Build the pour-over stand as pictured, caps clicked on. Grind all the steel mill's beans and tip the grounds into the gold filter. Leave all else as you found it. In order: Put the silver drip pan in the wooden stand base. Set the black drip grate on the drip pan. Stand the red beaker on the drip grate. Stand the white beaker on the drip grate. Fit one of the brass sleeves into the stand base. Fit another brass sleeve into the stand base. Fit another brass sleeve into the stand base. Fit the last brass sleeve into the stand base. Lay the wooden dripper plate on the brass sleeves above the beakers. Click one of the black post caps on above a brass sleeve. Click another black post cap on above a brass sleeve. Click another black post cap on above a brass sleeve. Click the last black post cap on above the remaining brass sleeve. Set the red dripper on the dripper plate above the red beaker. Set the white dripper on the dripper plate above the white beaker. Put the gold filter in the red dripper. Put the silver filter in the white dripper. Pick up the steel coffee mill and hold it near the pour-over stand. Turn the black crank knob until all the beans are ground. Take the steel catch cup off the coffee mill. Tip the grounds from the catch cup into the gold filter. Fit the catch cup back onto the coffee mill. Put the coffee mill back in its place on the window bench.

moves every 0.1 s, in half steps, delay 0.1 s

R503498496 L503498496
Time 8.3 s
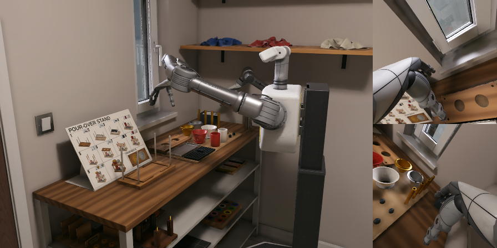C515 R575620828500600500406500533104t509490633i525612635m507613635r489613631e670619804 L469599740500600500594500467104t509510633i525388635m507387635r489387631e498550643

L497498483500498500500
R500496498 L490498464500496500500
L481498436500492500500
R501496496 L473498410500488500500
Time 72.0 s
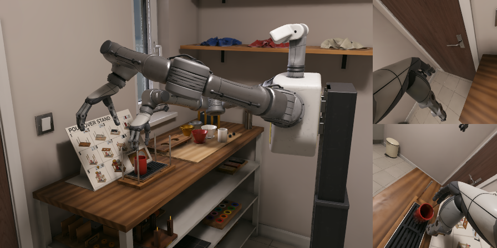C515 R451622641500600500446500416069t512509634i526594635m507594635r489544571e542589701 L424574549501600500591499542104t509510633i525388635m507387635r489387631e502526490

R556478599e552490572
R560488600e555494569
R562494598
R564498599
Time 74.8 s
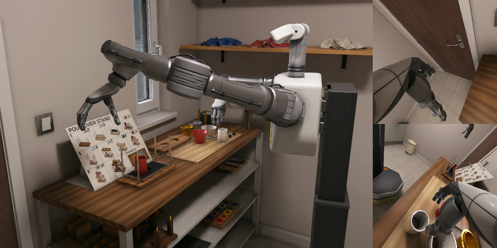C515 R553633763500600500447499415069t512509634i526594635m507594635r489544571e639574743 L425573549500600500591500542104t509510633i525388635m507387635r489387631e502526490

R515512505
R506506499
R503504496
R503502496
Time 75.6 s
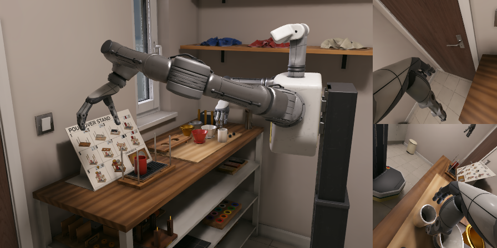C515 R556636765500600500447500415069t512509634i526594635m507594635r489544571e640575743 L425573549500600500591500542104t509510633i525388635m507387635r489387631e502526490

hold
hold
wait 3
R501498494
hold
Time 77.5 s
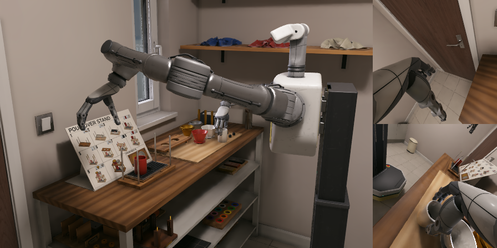C515 R556647763500600500447500415069t512509634i526594635m507594635r489544571e639581742 L425573549500600500591500542104t509510633i525388635m507387635r489387631e502526490

Rt501508500i500492500m500492500
Rt502510500i500490500m500490500
Rt501505500i500494500m500493500
Rt500505499i500499499m500499499r500500499
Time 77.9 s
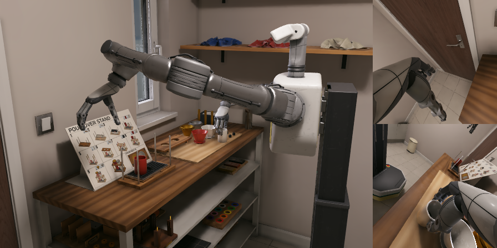C515 R556647763500600500447500415053t513516634i526585635m507585636r489544571e639581742 L425573549500600500591500542104t509510633i525388635m507387635r489387631e502526490

Rt501517497i499494499m500495498r500500497
Rt502529494i499488499m500489497
Rt502528494i499486498m500487496r500500497
Rt502530493i498482497m499483496r500500497
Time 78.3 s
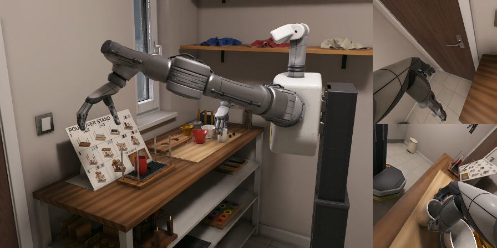C515 R556647763500600500447500415050t513519634i526585635m507585635r489544568e639581742 L425573549500600500591500542104t509510633i525388635m507387635r489387631e502526490

Rt502530493i498481497m499482496r500500497
Rt502531492i498482497r500500497
Rt502532492m500484496r500501497
R502494498t502532492m500485496r500501497
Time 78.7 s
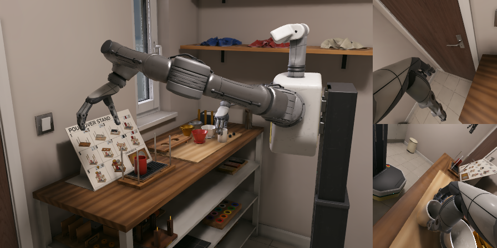C515 R556647763500600500447500415049t513518634i526583635m506583635r489544564e639581742 L425573549500600500591500542104t509510633i525388635m507387635r489387631e502526490

R502476498t502532492r500501497
R501452496t502532492r500501498
R497422491t502532492
R493402484t502532492r500502499e499446508
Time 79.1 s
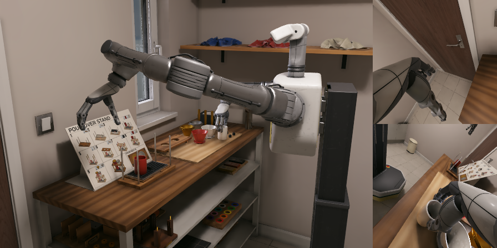C515 R556641763500600500447500415049t513518634i526583635m507583635r489545561e639579743 L425573550500600500591500542104t509510633i525388635m507387635r489387631e502526490

R480394474t502532492
R468398460t502532492
R455412445t502532492
R445424433t502532492
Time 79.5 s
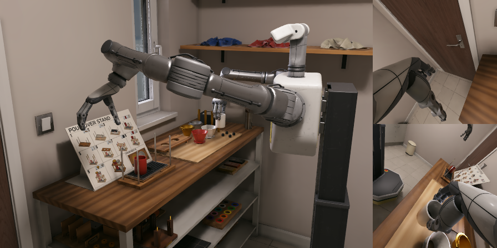C515 R550620757500600500447500415049t513518634i526583635m507583635r489547560e639568744 L425573549500600500591500542104t509510633i525388635m507387635r489387631e502526490

R438438426t502532492
R435448421500500502500t502532492
R431458417t502532492
R431464417t502532492
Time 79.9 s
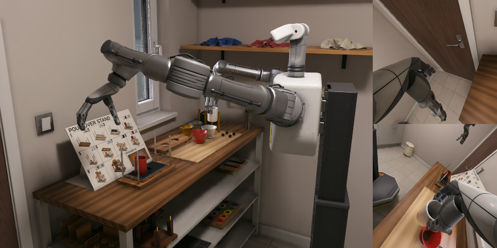C515 R537608742500600501447501415049t513518634i526583635m507583635r489547560e632566745 L425573549500600500591500542104t509510633i525388635m507387635r489387631e502526490

R429468416t502532492e430518504
R428470414t502532492
R428476414t502532492
R426478412t502532492
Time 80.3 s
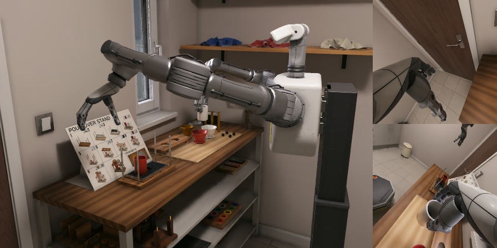C515 R522602724501600500447501415049t513518634i526583635m507583635r489547560e619570746 L425573549500600500591500542104t509510633i525388635m507387635r489387631e502526490

R428482414t502532492
R428484414t502532492
R428488414t502532492
R426488412t501532492
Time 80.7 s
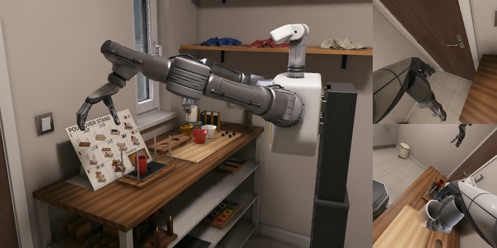C515 R506599706501600500447501415049t513518634i526583635m507583635r489547560e601574744 L425573549500600500591500542104t509510633i525388635m507387635r489387631e502526490

R426492414t501532492
R426494414t501532492
R428500414t501532492
R428504414t501532492
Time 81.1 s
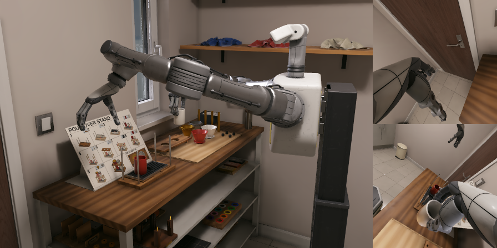C515 R488598686501600500447501415049t513518634i526583635m507583635r489547560e576577735 L424574549500600500591500542104t509510633i525388635m507387635r489387631e502526490

R428510414t501532492
R427516416t501532492
R431528419t501532492
R434540423t501532492
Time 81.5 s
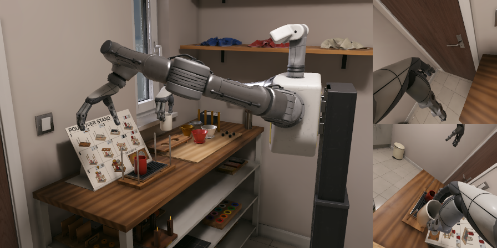C515 R474601670501600500447501415049t513518634i526583635m507583635r489547560e563579726 L424574549500600500591500542104t509510633i525388635m507387635r489387631e502526490

R443562433t501532492
R453580447t501532492e462536451
R469594466t501532492
R485596483t501532492
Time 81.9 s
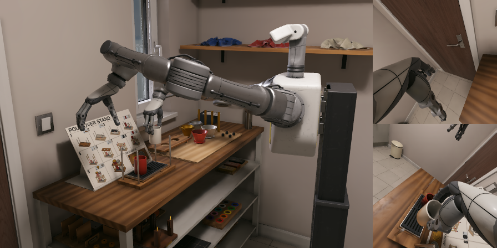C515 R462614656501600500447501415049t513518634i526583635m507583635r489547560e551584715 L424574549500600500591500542104t509510633i525388635m507387635r489387631e502526490

R497588495t501532492
R502572502t501532492
R503548505t501532492
R504530501t501532492
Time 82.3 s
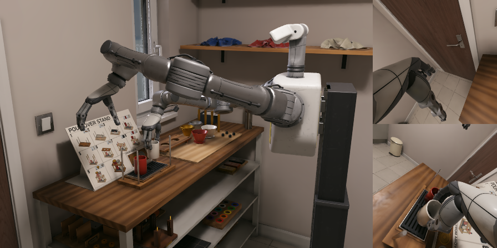C515 R460632655500600500447500415049t513518634i526583635m507583635r489547560e552594711 L424574549500600500591500542104t509510633i525388635m507387635r489387631e502526490

R504514501t501532492
R504506503t501532492
R504502503t501532492
R504502501t501532492
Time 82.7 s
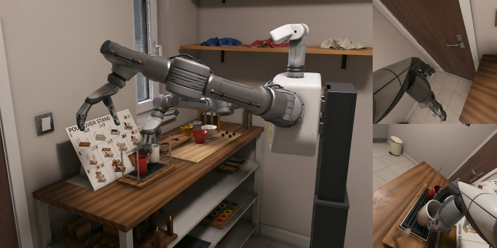C515 R460635655500600500447500415049t513518634i526583635m507583635r489547560e552596711 L424574549500600500591499542104t509510633i525388635m507387635r489387631e502526490

R504500501t501532492
Rt500532492
Rt500532492
Rt500532492
Rt500532492
Rt500532492
Rt500532492
Rt500532492
R504498503t500532492
Rt500532492
R504498503t500532492
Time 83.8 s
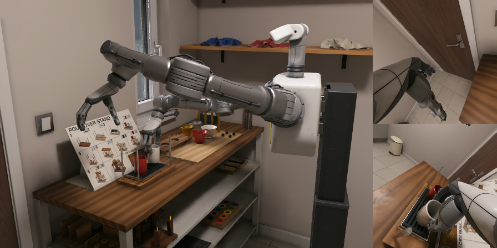C515 R461635655500600500447500415049t513518634i526583635m507583635r489547560e552596711 L424574549501600500591499542104t509510633i525388635m507387635r489387631e502526490

Rt500532492
Rt500532492
Rt500532492
R504504501t500532492
R504518501498500498500t500532492
R504524501t500532492
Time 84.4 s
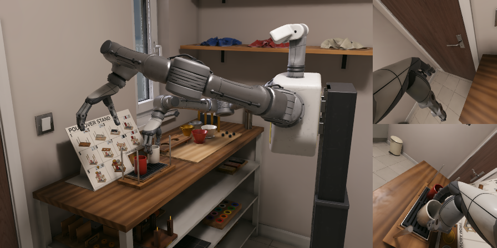C515 R461636655500600500447500415049t513518634i526583635m507583635r489547560e553596711 L424574549500600500591499542104t509510633i525388635m507387635r489387631e502526490

R504520503t500532492
R504512503t500532492
R504506501t500532492
R504500501t500532492
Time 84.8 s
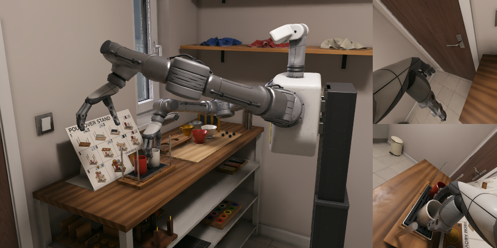C515 R461641655501600499447500415049t513518634i526583635m507583635r489547560e553598710 L424574549501600500591499542104t509510633i525388635m507387635r489387631e502526490

Rt500532492
Rt500532492
Rt500532492
Rt499532492
Rt499517497i499492499m500492498
R504500501t500501500i500499500m500499500
Rt500499500i500501500m500501500
hold
Rt500501500i500501500m500501500
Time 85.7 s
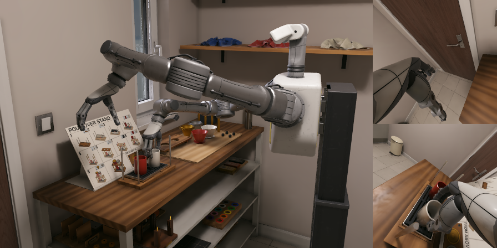C515 R461641655501600499447500415054t513515634i526585635m507585635r489547560e553599710 L425574549500600500591500542104t509510633i525388635m507387635r489387631e502526490

Rt500500499i500501500m500501500
Rt499496500i500505500m500505500
Rt499492500i500508500m500508500r500498505
Rt499494500i500506500m500506500
Rt500498500i500502500m500502500r500499506
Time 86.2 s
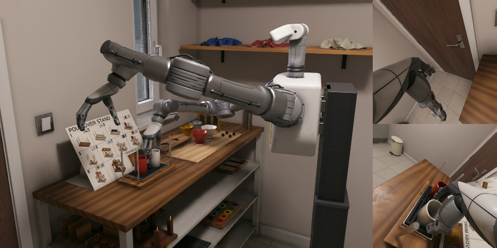C515 R461641655501600499447500415067t512509634i526592635m507592635r489545564e553599710 L424574549501600500591499542104t509510633i525388635m507387635r489387631e502526490

R502486500t500501500r500499506
R502466500r500499505
R505442505500502500500t501504500i500497500m500497500r500499504
R508426512500506500500t501507500i500493500m500493500
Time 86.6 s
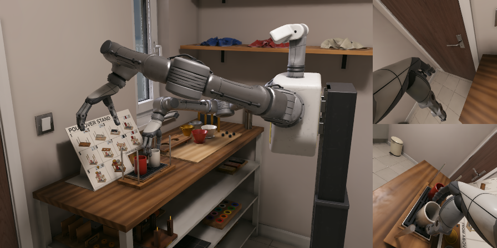C515 R461636655501600500447500415066t512510634i526592635m507592635r489544570e553597710 L424574549501600500591499542104t509510633i525388635m507387635r489387631e502526490

R519422528500510500500t502510500i500491500m500490500
R534430551500512500500t502511500i500490500m500489500
R546446571500514500500t502510500i500489500m500490500
R554462585498518500500t501509500i500489500m500495500
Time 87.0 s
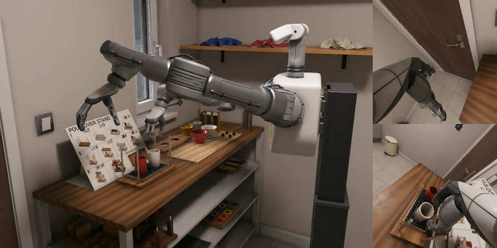C515 R467620665500600500439500420039t514523634i526579636m507578635r489544572e559590720 L424574549501600500591499542104t509510633i525388635m507387635r489387631e502526490

R557474593498520498500t501503500i500495500m500495500e571480559
R558482596500520498500t500502500i500497500m500495500e573480556
R560486596500520498500t500502500m500496500e577488548
R561492594500522500500t500506499i499495499m500498499r500500499e580494543
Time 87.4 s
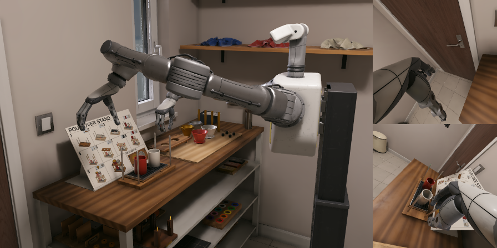C515 R479616685501600499428500430029t515527634i526572636m507572635r489544572e575587732 L425574549501600500591499542104t509510633i525388635m507387635r489387631e502526490

R560494596500524500500t500499500i500499500m500499500r500499500
R560498596500524498500t499500500
R560498596500524498500t500508498i500497499m500496499r500500498
R560500596502524498500t500501500i500501500m500501500r500501500
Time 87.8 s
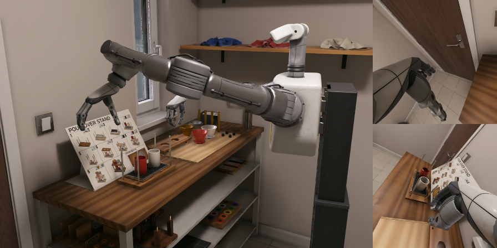C515 R491616705501600499417500444023t515531633i526570635m507570635r489543571e594584740 L425573549500600500591499542104t509510633i525388635m507387635r489387631e502526490

R561500594502526500500t500499501
R561502594500526500500r500500501
R559502594500526500500
R559502594500526498500
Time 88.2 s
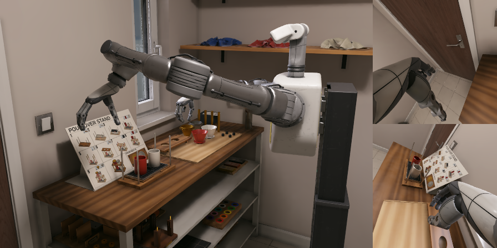C515 R502616723500600499409500458026t515530634i526572635m507572635r489544571e608581743 L425573549500600500591499542104t509510633i525388635m507387635r489387631e502526490

R559504594500526498500
R561504594502526500500
R561504594502526500500
R561504592502526500500
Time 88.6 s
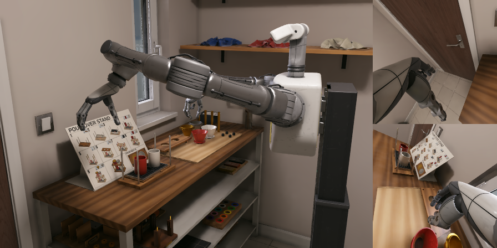C515 R515617745500600499402500479026t515530634i526572635m507572635r489544571e627573745 L425573549500600500591500542104t509510633i525388635m507387635r489387631e502526490

R561506594500526498500
R559504594500524498500e539468497
R559504594502524500500
R561506592502524500500
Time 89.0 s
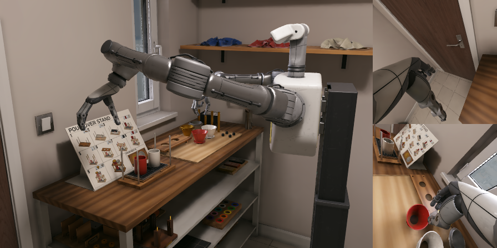C515 R527619766500600499400500497026t515530634i526572635m507572635r489544571e637566744 L425574549500600500591500542104t509510633i525388635m507387635r489387631e502526490

R561506592502524500500
R559504592502522498500
R559504592502520498500
R559506592500520500500
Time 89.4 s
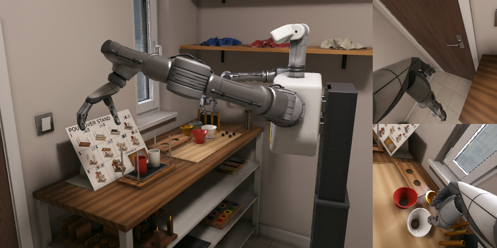C515 R538620783500600500401500511026t515530634i526572635m507572635r489544571e641563743 L425573549500600500591500542104t509510633i525388635m507387635r489387631e502526490

R559506590500520500500
R557504589502518498500
R551504578502514498500
R540504560502510500500
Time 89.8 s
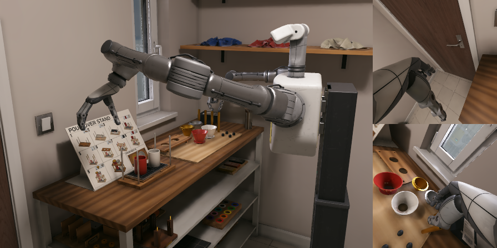C515 R550622803500600499403500525026t515530634i526572635m507572635r489544571e642563743 L425573549500600500591500542104t509510633i525388635m507387635r489387631e502526490

R529502542502508500500
R520498526
R512498514
R505498505500502498500
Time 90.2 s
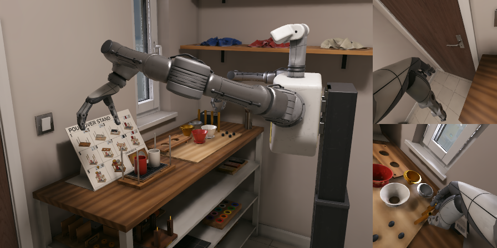C515 R555623812500600500404500529026t515530634i526572635m507572635r489544571e641566744 L425573549500600500591500542104t509510633i525388635m507387635r489387631e502526490

R502498500
R502498498
R503500496
R503500496
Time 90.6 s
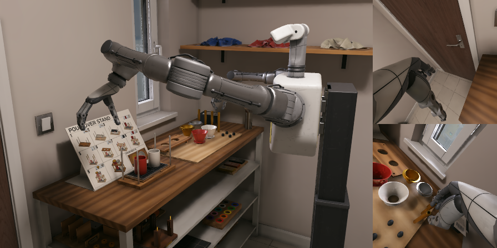C515 R556623813500600500405501530026t515530634i526572635m507572635r489544571e640567744 L425573549500600500591500542104t509510633i525388635m507387635r489387631e502526490

hold
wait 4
R501496494
R499496492
hold
